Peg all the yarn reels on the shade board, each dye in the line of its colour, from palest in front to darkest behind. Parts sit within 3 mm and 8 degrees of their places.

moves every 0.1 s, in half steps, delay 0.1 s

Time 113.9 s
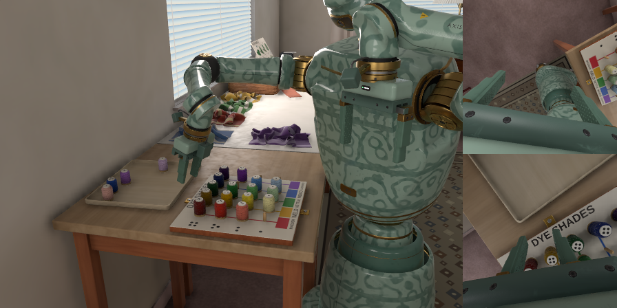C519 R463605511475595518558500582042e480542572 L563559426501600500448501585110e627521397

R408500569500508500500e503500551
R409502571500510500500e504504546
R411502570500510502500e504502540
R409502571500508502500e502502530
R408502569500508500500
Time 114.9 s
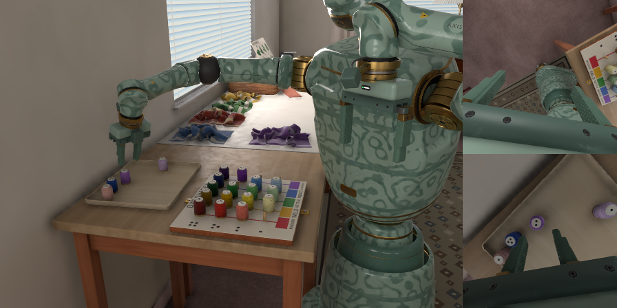C519 R417606545479595521570499572042e480545583 L563559427501600500448501585110e627521397

R482530512
hold
hold
hold
R500526500
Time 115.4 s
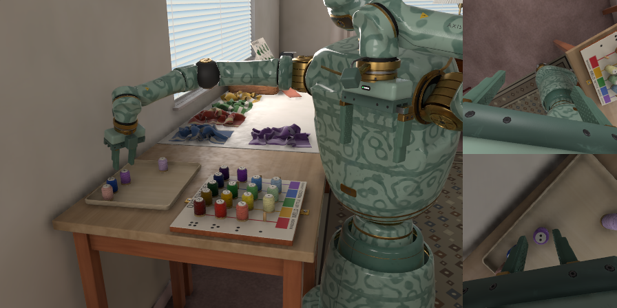C519 R415610547479595522570499571042e480547582 L563559427501600500448501585110e627521397

R500550500
R502554500
R502538500
R500520500500500500500
R500508500
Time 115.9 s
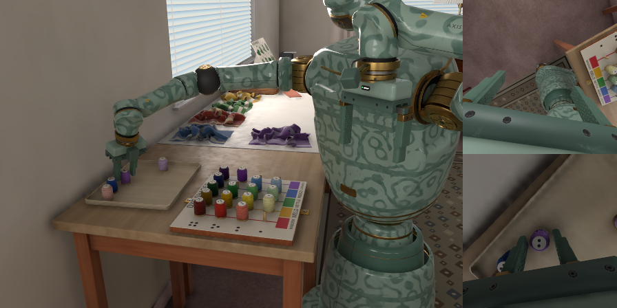C519 R415620547479595522570499571042e480553581 L563559427501600500448501585110e627521397

hold
R502502500500500500483
hold
hold
hold
R500496502500500500495
